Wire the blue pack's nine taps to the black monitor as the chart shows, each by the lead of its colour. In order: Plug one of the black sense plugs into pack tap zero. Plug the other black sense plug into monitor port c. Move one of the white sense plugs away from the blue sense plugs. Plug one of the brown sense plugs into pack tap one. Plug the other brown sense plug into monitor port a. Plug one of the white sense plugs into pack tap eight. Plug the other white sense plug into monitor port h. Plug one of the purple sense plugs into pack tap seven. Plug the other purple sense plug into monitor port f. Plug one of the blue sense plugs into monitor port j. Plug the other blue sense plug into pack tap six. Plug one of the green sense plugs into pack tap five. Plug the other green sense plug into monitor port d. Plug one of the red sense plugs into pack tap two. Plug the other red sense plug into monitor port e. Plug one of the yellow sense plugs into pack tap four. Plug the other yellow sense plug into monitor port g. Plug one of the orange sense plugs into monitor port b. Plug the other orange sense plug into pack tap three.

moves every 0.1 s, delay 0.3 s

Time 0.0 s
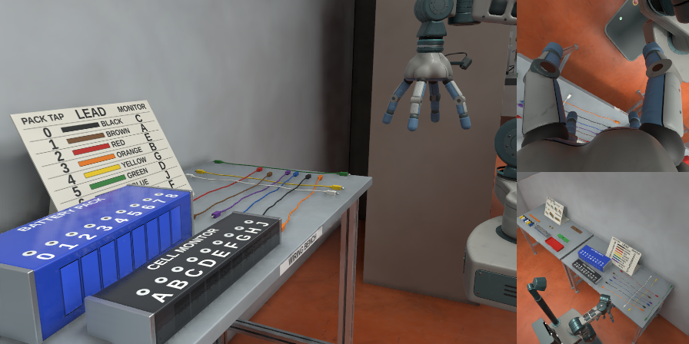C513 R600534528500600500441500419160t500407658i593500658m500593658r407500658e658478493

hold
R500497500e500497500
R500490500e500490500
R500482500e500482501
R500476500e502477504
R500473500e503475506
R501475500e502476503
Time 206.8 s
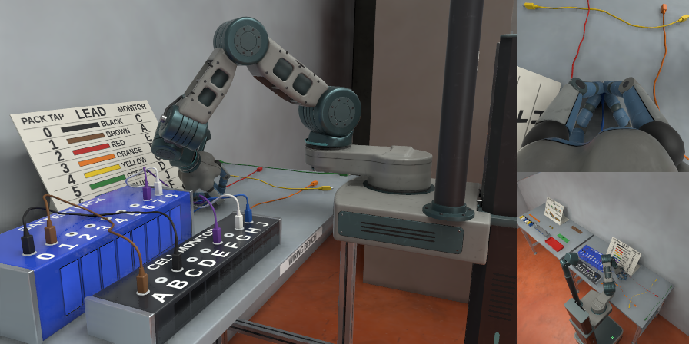C513 R471582546532565569546553429005t500493656i509500657m500517655r483500655e490489499

hold
hold
hold
hold
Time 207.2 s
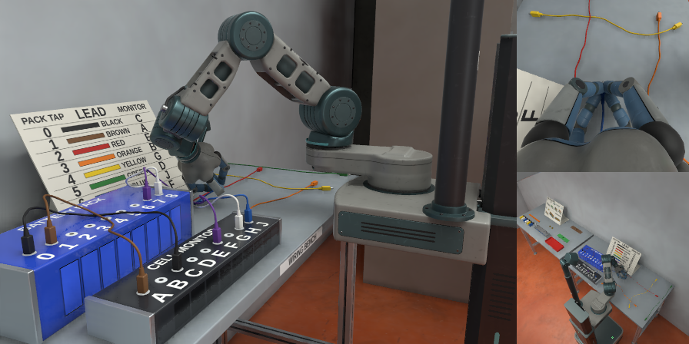C513 R471577546532565569546553429005t500493656i509500657m500517655r483500655e493487500

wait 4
R500496499
R500490497500501502500
R499479492499503504500
R498469488498504506500
R496459485496507510500
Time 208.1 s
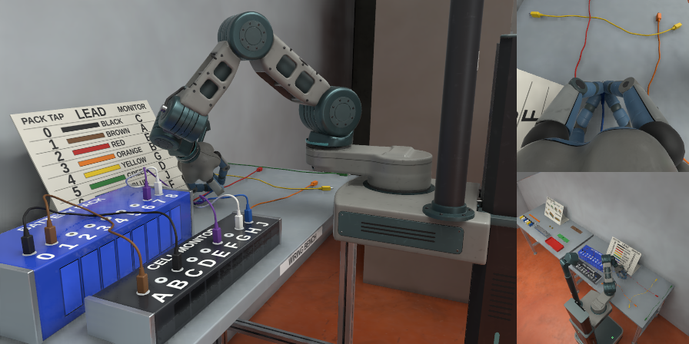C513 R471577546532565569546553429005t500493656i509500657m500517655r483500655e493487500

R496454483495510514500
R496451482494511518500
R497450481494512520500e532473504
R497452477493513521500e532475498
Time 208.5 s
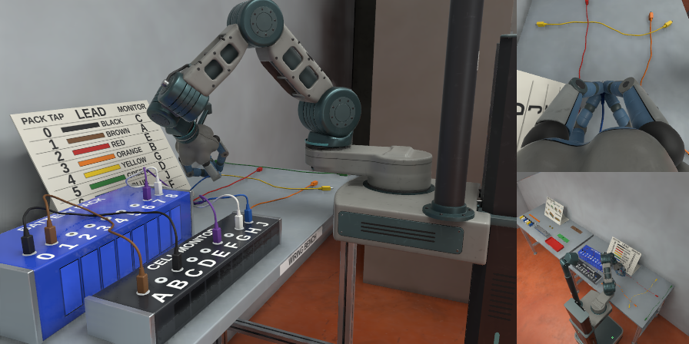C513 R470564541530570565536555425005t500493656i509500657m500517655r483500655e499479501

R497456473493514522500e532480493
R496462467493514521500e529486487
R495469461493514520500e526490482
R493477454493513519500e521494481
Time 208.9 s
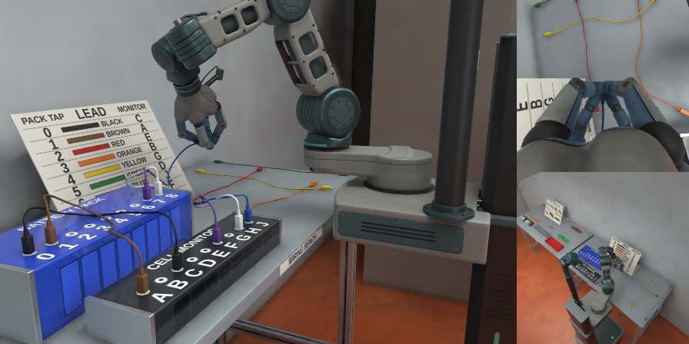C513 R468543532517583553506553415005t500493656i509500657m500517655r483500655e513467502

R492484451494513518500
R491489450494512516500
R490492449493512515500
R491494448493512515500
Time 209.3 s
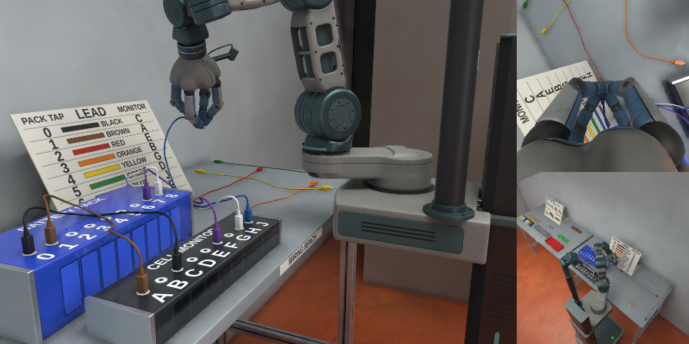C513 R465530515500591542473540412005t500493656i509500657m500517655r483500655e525462496

R492495448493511516500
R492495448492511516500
R491496448492511515500
R490499448491512516500
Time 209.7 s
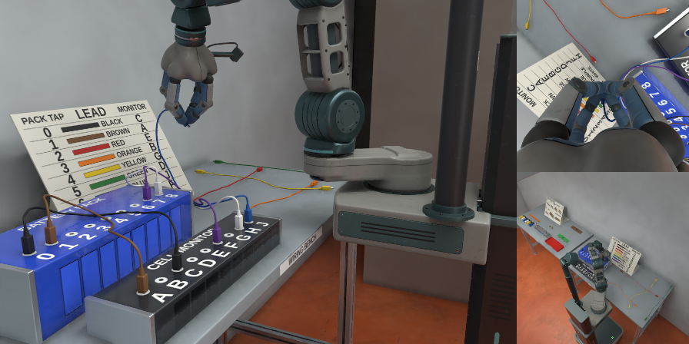C513 R461526493485593535450523417005t500493656i509500657m500517655r483500655e529462490

R489504450490513517500
R486511458490514518500
R481521467489515519500
R480532479489514517500
